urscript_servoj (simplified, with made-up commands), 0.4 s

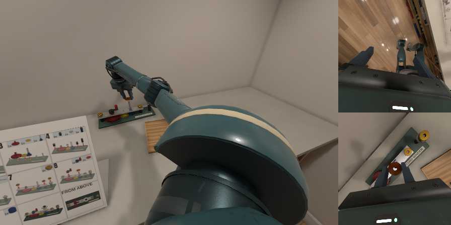R joints 78 47 -49 37 -135 93 59, 568 -598 139, 7 -28 -96, -97 -23 -1, 36. L joints -2 124 33 118 -46 96 -139, 306 294 338, 0 0 -100, 0 -100 0, 110. Torso joints 344. Base. Head -66 34. Camera 66 -80 491, 34 -75 -56, -91 -41 0
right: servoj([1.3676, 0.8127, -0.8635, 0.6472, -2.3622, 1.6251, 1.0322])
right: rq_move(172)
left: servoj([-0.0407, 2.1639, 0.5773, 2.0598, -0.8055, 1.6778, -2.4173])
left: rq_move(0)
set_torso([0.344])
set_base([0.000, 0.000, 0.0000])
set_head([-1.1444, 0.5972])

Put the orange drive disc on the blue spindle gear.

right: servoj([1.3589, 0.8135, -0.8665, 0.6474, -2.3615, 1.6086, 1.0354])
right: rq_move(196)
set_base([0.000, 0.000, 0.0001])
